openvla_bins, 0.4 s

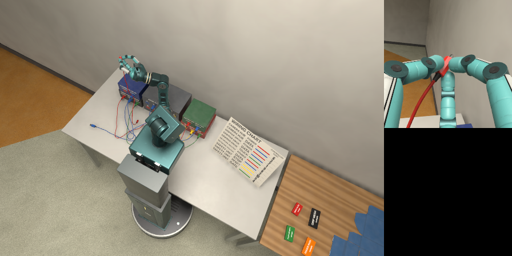R -369 -364 1345, -74 -65 15, 56 -48 67, 10, tips 0 -15 152, 9 5 150, -13 8 152. Base. Camera 2449, 8 -46 -88

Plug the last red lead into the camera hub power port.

109 187 163 100 105 118 0 128 128 128 128 128 128 128 128 128 128 128 128
